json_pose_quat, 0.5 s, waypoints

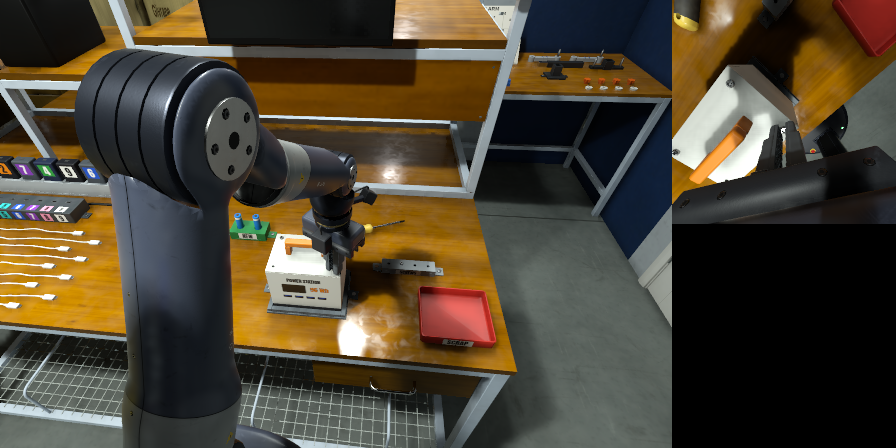R 461 -109 151, -2 0 -100, -48 -88 1, 8. Base. Camera -9 -187 710, 72 11 -68, 13 -99 -3
{"arm": {"position": [0.461, -0.109, 0.151], "rotation": [0.001, 0.969, -0.247, -0.011], "gripper": 0.008}, "base": [0.000, 0.000, 0.000]}

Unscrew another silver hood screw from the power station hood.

{"arm": {"position": [0.461, -0.110, 0.151], "rotation": [0.001, 0.867, -0.497, -0.007], "gripper": 0.023}}
